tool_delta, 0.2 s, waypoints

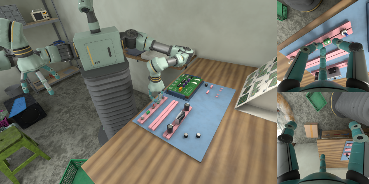R -469 306 531, 0 100 0, 96 0 28, 142, tips 0 -82 147, 71 41 147, -71 41 147. L 50 566 664, 0 100 0, 65 0 76, 20, tips 0 37 147, 7 -5 147, -8 -4 147. Base. Camera 624, -7 59 80, 99 12 0

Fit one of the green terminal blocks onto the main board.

R500500500 L500500512500500500499t500500500i499500500m500500500 B500500500
